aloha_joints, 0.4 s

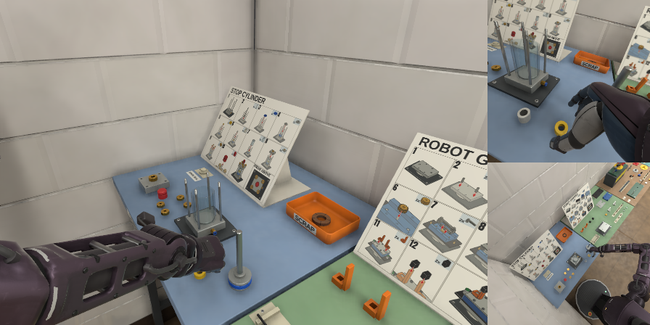R joints 45 80 -80 109 72 -15 39, 424 -266 891, -2 47 -88, 100 4 0, 40, tips 13 3 104, 12 75 106, 5 37 62, -8 34 55, -18 33 50. Torso joints 722. Base. Camera 275 -691 1328, 46 77 -44, 86 -52 -1
[0.783, 1.401, -1.392, 1.903, 1.254, -0.268, 0.685, 0.50, 0.013, 0.003, 0.104, 0.012, 0.075, 0.106, 0.005, 0.037, 0.062, -0.008, 0.034, 0.055, -0.018, 0.033, 0.050, 0.722, 0.000, 0.000, 0.000]

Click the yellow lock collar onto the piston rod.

[0.734, 1.366, -1.384, 1.864, 1.152, -0.239, 0.758, 0.30, 0.013, 0.015, 0.104, 0.012, 0.065, 0.106, 0.005, 0.037, 0.063, -0.008, 0.034, 0.055, -0.018, 0.033, 0.050, 0.722, 0.000, 0.000, 0.000]
